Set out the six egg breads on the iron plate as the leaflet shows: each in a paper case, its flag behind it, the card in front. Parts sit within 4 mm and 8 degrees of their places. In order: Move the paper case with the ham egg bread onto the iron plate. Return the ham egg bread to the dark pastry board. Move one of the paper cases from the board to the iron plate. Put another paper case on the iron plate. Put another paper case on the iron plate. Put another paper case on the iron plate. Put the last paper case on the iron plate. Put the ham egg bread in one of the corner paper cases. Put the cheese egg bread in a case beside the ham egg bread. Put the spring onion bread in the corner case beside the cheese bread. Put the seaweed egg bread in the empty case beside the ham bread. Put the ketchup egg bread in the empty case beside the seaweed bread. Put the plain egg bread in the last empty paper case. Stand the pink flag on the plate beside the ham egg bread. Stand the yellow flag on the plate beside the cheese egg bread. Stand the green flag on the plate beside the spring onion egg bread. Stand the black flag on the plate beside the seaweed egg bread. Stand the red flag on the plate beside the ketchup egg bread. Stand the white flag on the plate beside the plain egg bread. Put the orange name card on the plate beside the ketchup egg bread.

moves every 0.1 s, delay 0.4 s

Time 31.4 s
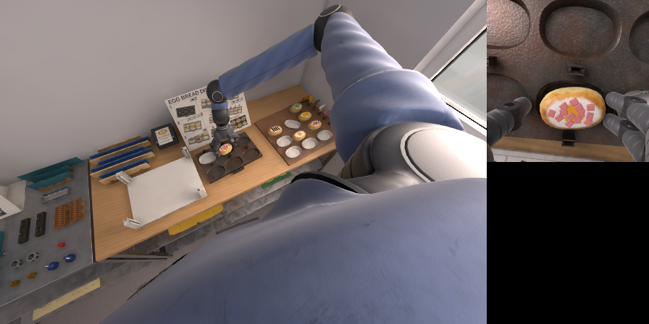C561 R476702386500600500417500445094t500441677i515558678m485558678e570564402 E469560

Rt500499500i500499500m500499500
Rt500502500i500497500m500495500
Rt500504500i500495500m500493500
hold
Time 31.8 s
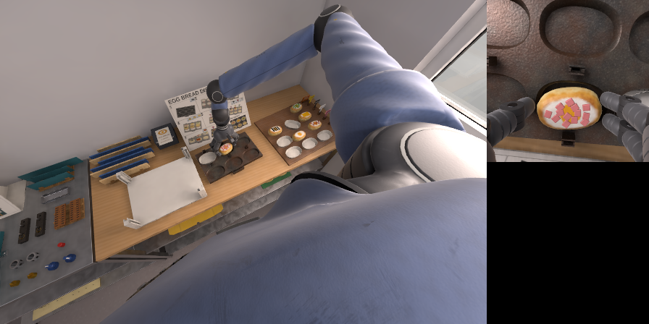C561 R476702386500600500417500445085t500446677i515551678m485558678e570564402 E469560

Rt500505499i500494499m500496500
Rt500505499i500494499m500496500
Ri500494500m500496500
Rt500503500
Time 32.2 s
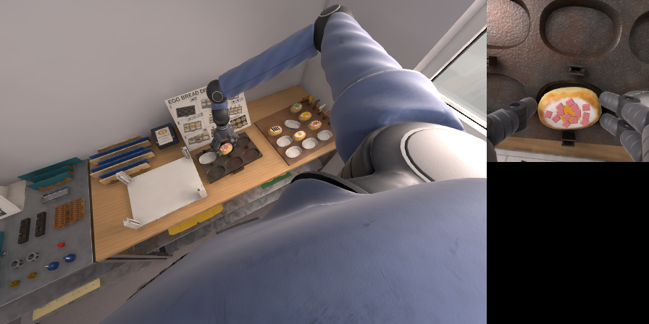C561 R476702386500600500417500445079t500450677i515549678m485553678e570564402 E469560

hold
Rt500501500
R500493499m500499500
R500484499
R501480500i500498500e506486501
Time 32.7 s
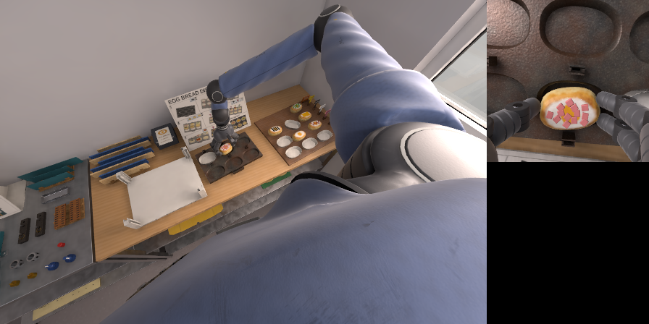C561 R476702386500600500417500445071t500454676i515545678m485549678e570564402 E469560

R505483501
R514487504
R523491510
R533493515
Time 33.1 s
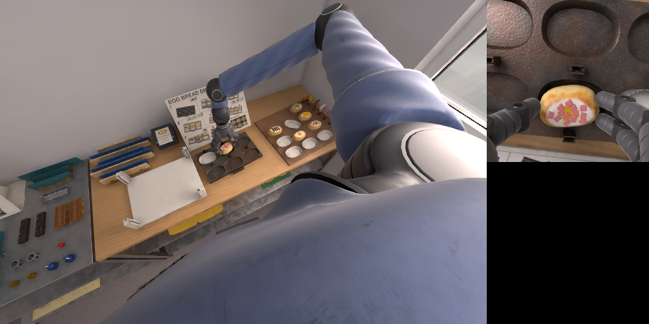C561 R476699387500600500417500445071t500453676i515545678m485548678e571562402 E469560

R542493519500501500500m500501500e542494489
R545494524e544493487
R543496527500501500500t500500501e540494487
R541498528e536496487
